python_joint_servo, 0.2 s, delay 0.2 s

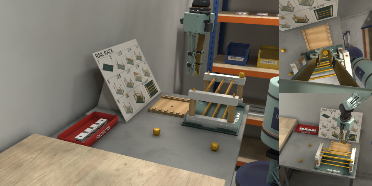R joints 29 19 120 1 40 -119, 557 -289 978, 2 0 -100, -100 1 -2, 26. Torso joints 14. Base. Camera 1700 452 1316, -69 -65 -32, -69 72 3
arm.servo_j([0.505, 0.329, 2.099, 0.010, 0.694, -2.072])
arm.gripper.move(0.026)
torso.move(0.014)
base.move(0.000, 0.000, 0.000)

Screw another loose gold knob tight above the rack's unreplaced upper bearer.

arm.servo_j([0.568, 0.220, 2.232, -0.005, 0.694, -2.596])
arm.gripper.move(0.014)
